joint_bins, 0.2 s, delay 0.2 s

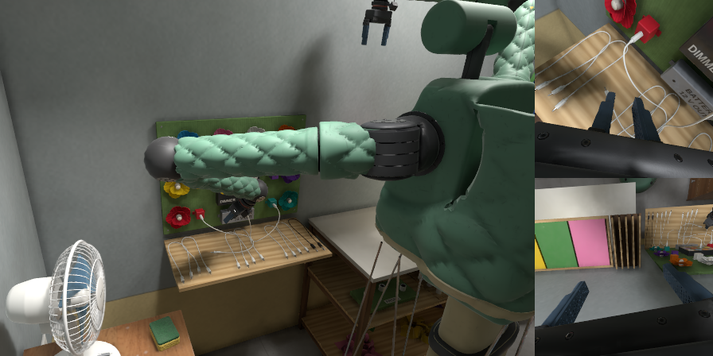R joints -19 136 40 101 -46 93 -144, 661 -337 883, 0 0 -100, 0 100 0, 110. L joints 80 49 -116 112 29 -71 -67, 750 284 174, 56 26 -79, 44 -90 1, 26. Torso joints 901. Base. Camera -403 910 906, 76 -53 -38, -56 -83 5

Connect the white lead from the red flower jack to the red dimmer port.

128 128 128 128 128 128 128 255 115 119 135 105 137 120 149 61 128 128 128 128
